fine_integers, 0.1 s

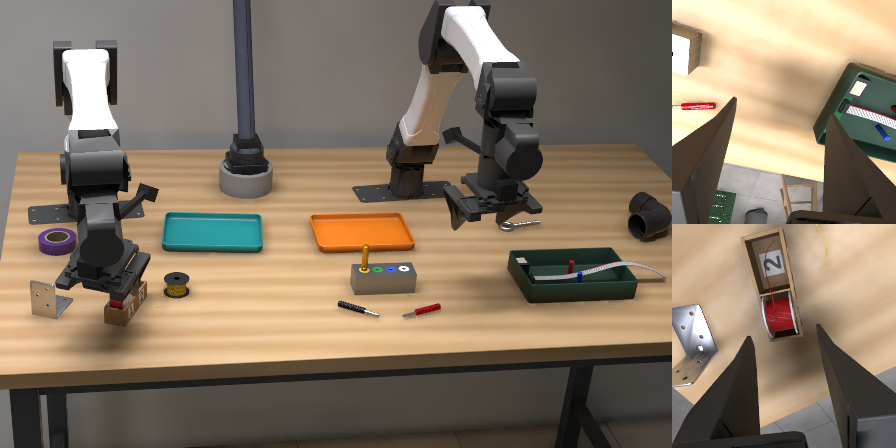R 423 -279 63, -15 6 -99, 49 87 -2, 52. L 399 295 115, -3 3 -100, -4 100 3, 75. Camera 1869 -407 933, -84 27 -46, 27 96 7
42313,-27910,6307,-7515,-28866,-301,5200,39906,29530,11479,699,-31128,-465,7500

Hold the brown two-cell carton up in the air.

41079,-27914,4556,-7481,-28903,-282,5200,39909,29527,11480,698,-31129,-465,7500
